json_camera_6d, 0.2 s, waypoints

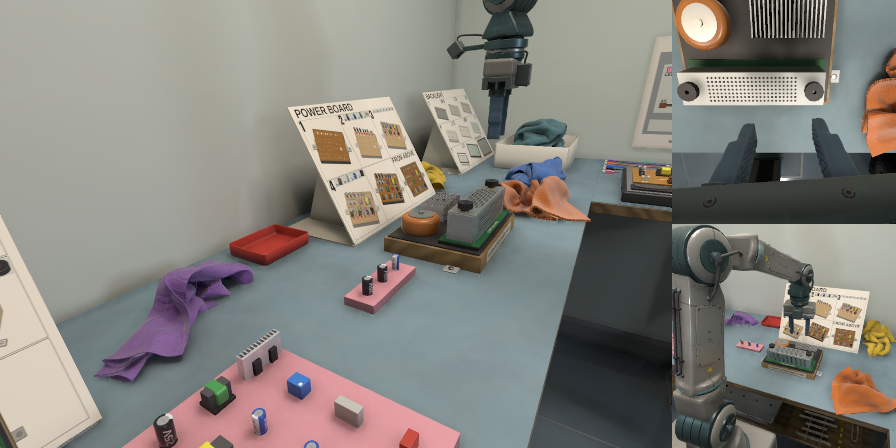R 298 -173 706, 4 94 34, 50 -31 80, 48. Base. Camera 1105, -4 -94 -35
{"arm": {"position": [0.298, -0.173, 0.706], "rotation": [-0.863, -0.143, 0.485, 0.504, -0.313, 0.805], "gripper": 0.048}, "base": [0.000, 0.000, 0.000]}

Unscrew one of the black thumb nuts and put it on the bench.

{"arm": {"position": [0.307, -0.176, 0.726], "rotation": [-0.665, -0.235, 0.709, 0.746, -0.253, 0.616], "gripper": 0.048}, "base": [0.000, 0.000, 0.000]}
